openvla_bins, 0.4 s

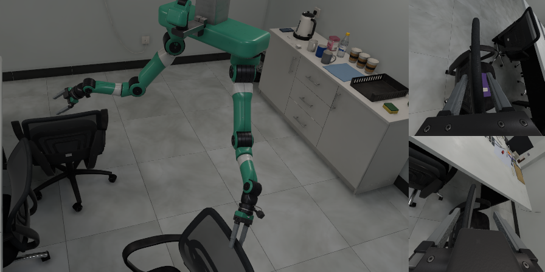R -783 -164 1979, -83 37 41, -28 -92 27, 80. L 127 447 1515, -30 94 -14, -66 -31 -68, 45. Camera 2063, 10 -79 -61

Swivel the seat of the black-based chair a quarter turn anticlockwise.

128 128 128 128 128 128 255 135 121 126 125 129 125 255
